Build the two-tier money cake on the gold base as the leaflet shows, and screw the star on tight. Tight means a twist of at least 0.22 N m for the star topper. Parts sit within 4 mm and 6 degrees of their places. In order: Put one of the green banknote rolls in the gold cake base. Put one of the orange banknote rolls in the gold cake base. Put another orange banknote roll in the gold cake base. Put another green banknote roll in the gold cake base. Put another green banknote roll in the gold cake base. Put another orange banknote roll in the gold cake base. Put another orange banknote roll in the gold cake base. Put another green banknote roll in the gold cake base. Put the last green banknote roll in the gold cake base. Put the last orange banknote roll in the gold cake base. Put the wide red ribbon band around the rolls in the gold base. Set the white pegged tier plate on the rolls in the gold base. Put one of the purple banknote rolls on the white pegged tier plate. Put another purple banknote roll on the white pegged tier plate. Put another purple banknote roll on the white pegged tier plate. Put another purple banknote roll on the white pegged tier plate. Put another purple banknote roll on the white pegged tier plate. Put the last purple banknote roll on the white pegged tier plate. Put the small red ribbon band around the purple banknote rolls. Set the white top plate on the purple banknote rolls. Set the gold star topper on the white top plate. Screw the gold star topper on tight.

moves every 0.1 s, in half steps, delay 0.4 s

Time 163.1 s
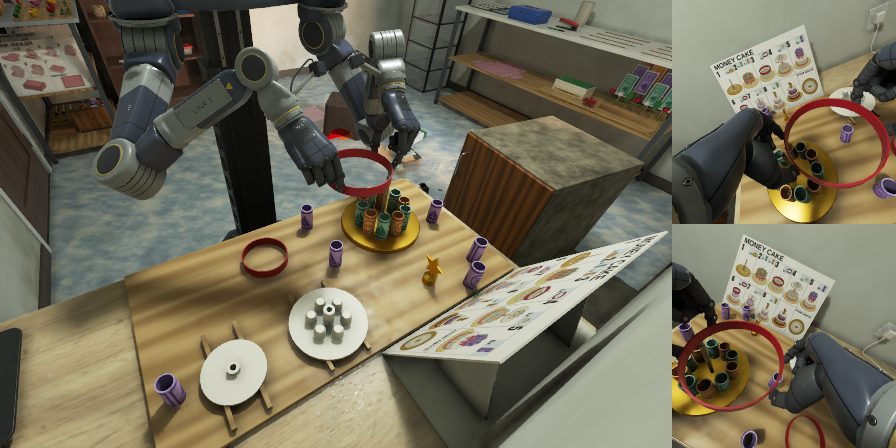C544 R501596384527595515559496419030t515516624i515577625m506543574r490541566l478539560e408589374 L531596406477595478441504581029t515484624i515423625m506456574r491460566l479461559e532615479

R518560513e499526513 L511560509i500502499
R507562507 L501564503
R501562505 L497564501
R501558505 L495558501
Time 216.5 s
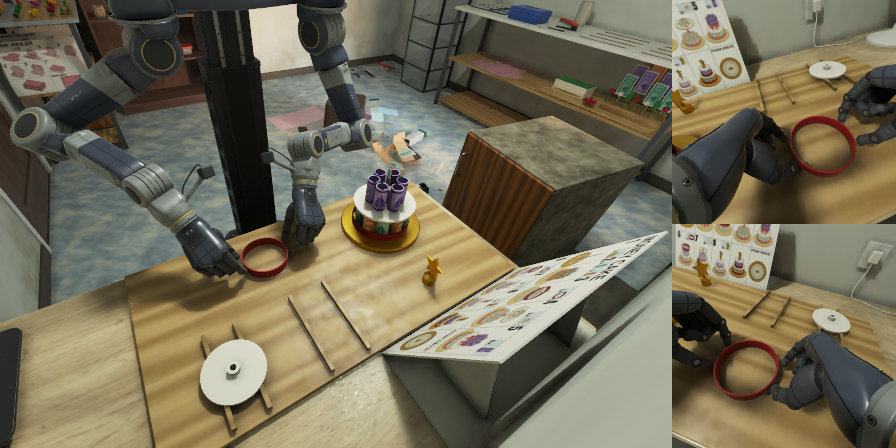C544 R449642363542588521552496415020t515523624i515571625m506544574r490540566l479539560e344593410 L475642379462588473449504586020t515478625i515429625m507457574r490460566l479461559e518624481

R506472506 L499474502499500502500
R514454511 L509454508
R529438518t502499501e511490471 L524438515e523486489
R550432526 L545432523t503500499
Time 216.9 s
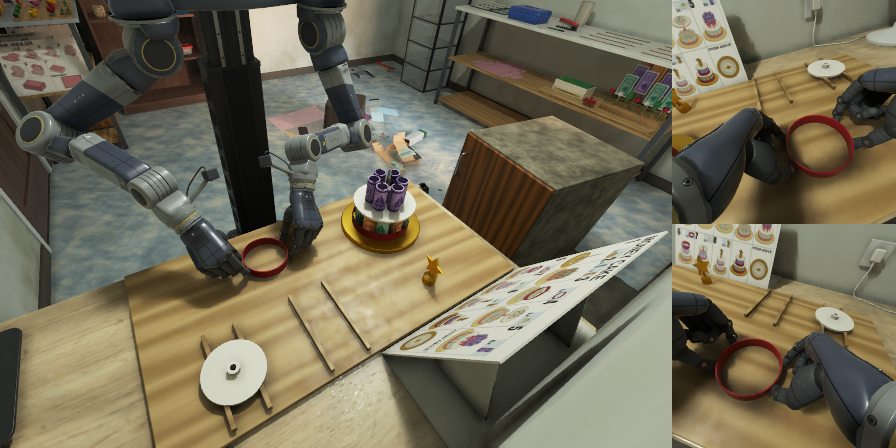C544 R451643364542588521552496414020t514523624i515571625m506544574r490540566l479539560e345595410 L474643378462589473448504586020t514478625i515428625m507457574r490460566l479461559e518624480

R568434534 L561434530
R577436540 L571436537
R580436542t502500500e569502430 L575436539t504499500i500501500e534486521
R580436542 L575436539t502497500i500503499m500500499r500500499e541480518
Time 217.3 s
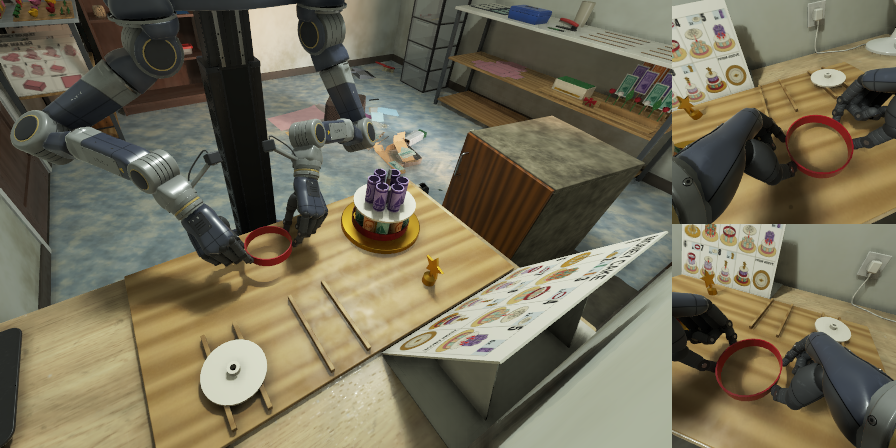C544 R454632366542588521551496414021t514522624i515572625m506544574r490540566l479539560e345594407 L478633380462588473448504585020t513478625i515428625m507457574r490460566l479461559e520622479

R581436540t503500500 L575436539t502496500i501504499m500500497r500500497l500500498
R581436540 L575436539
R580436542e603468431 L575436539i500503500m500500497r500500497l500500497
R580436542e606458438 L575438539m500500497r500499498
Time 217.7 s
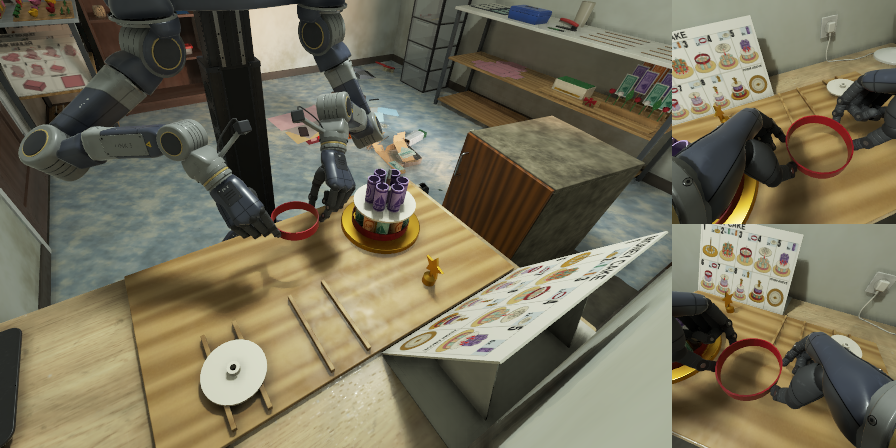C544 R468621372542588521551496414021t514522625i515572625m506544574r490540566l479539560e357595395 L492621386462588472448504585021t514478624i515429625m507457574r490460566l479461559e526620483

R582438543e611454448 L575440539r500499498
R584448542 L578450541
R585460545t503500499 L580462542
R588478547e609472490 L583478541t502498500i501502500
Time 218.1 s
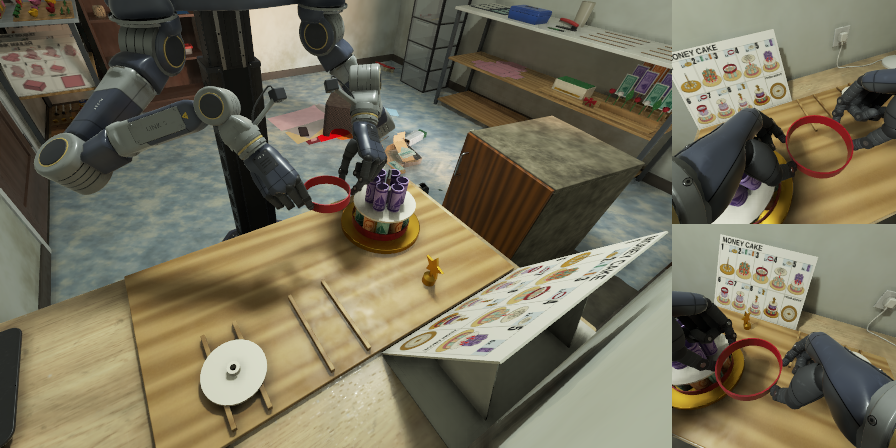C544 R487606381542588521551496414021t515522625i515571625m506544574r490540566l479539560e377591379 L511606395462588472448504585019t514477624i515430625m507457571r490460563l479460557e534616487

R590496545e600478500 L584496542t502499500i501501500m500500501
R578514541t502501500e583494511 L573514538r500500501l500500501
R562526533t501502500i501497500l500500499e562506514 L557528530i500501500m500500502r500500502
R540530522t500504500i500496499m500500498r500500498l500500498e537512513 L534530521l500500502
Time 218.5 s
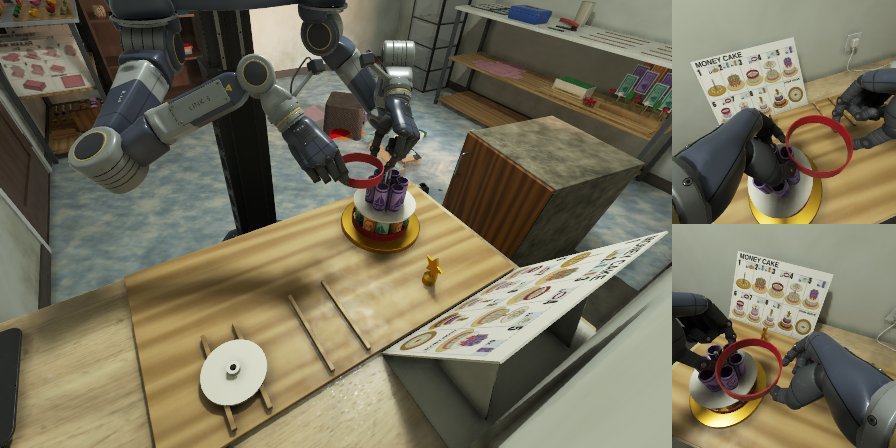C544 R505596389542588521552496414021t515522624i515572625m506544574r490540566l479539560e400583371 L528596404462588472448504585019t513477624i515430625m507457569r490459562l479460556e541611492

R520526513m500500497r500500497l500500497e518510509 L514526511t502500500i500501500m500500502
R507514507i500496499m500500497r500500497e507506504 L502514504r500500501
Rm500500497r500500497l500501498e503504502
hold
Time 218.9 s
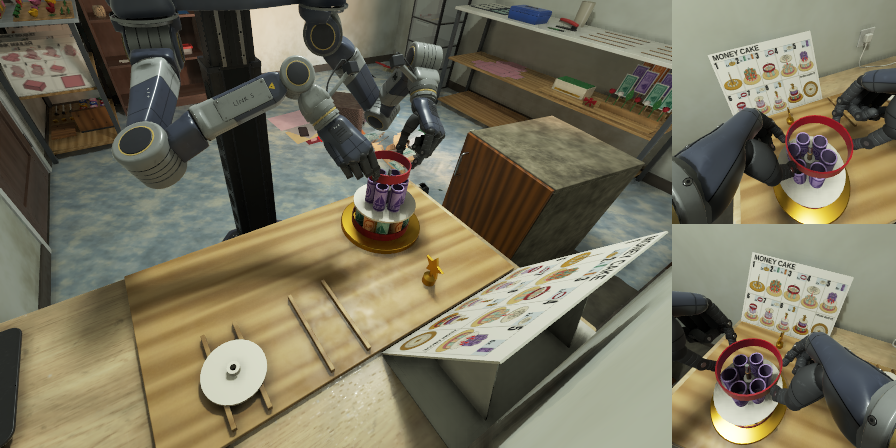C544 R520600397541588521552496414021t515522624i515571625m506544574r490540566l479539559e418580373 L544601411462588472448504585019t513477624i515429625m507457571r490459563l478460557e539612501

Lm500499501r500500501
Ll501500501
Rm500500499r500501499l500500499
hold
hold
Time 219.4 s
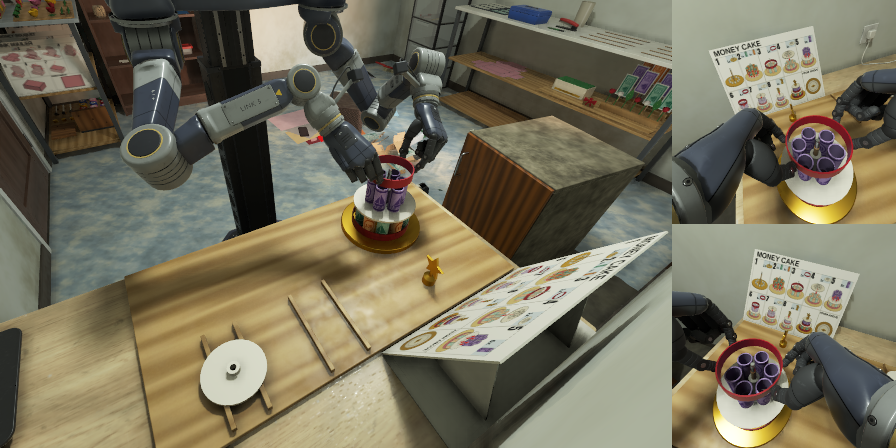C544 R522603398542588521552496414020t514523624i514570625m507544570r490540562l479539556e420582374 L545603412462588472448504585020t513478624i515429625m507457572r490459564l478460558e537614502

R498502503 L493504500
R496508502 L493508500
R497514501 L492516498
R497520501 L492520498
R499520502 L493520500
R498514503 L495514501
R498506503 L496508500
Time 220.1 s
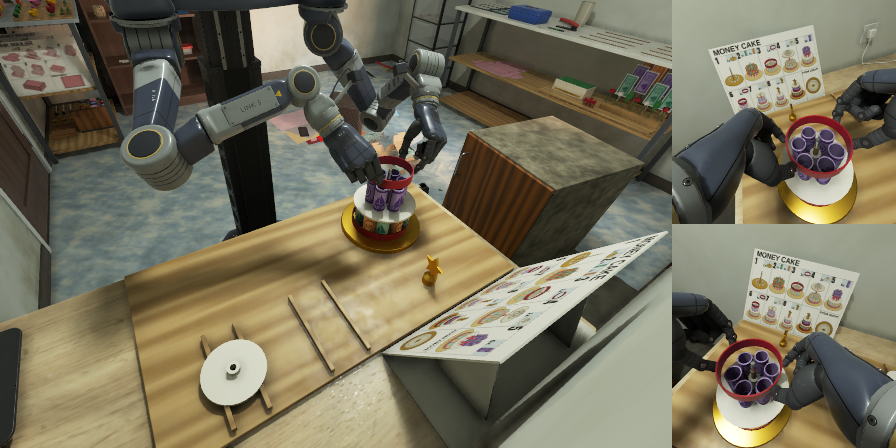C544 R522604398542588521551496414020t514523624i514570625m507544568r490541561l478540555e420582374 L545604412462588472448504585020t513478624i515429625m507456573r490459565l479461559e536615503

hold
hold
Ri501497500
hold
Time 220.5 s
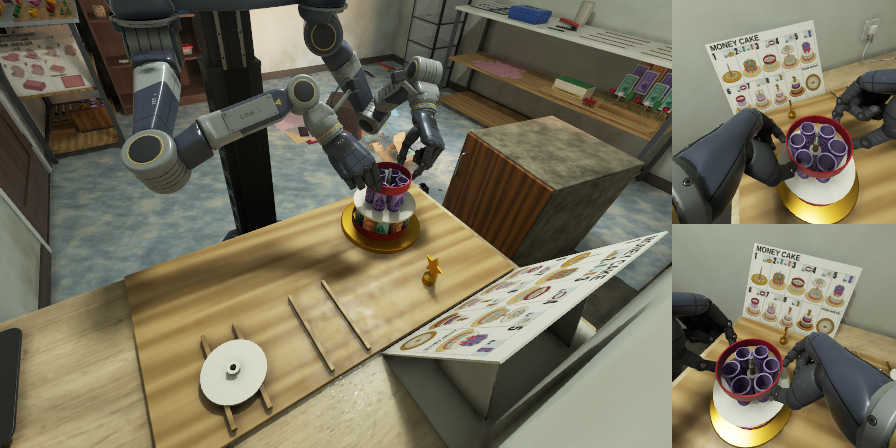C544 R522608398542588521552496414020t514523624i514570625m507544568r490541561l478540555e419585375 L545608412462588472448504585020t513478624i515429625m507456573r490459565l479461559e533617503

Rm500500501
Rt502502500i501498500r500500501l501500501
hold
R499500502t501501500i500499500m500500502r500500502 L493500500
R499508502t501500500l500500501 L493508500
R499520502m500500502r500500502l500500502 L495520501
R499536502i501499500 L495536501e476512509
R499546502m500500502 L496548500
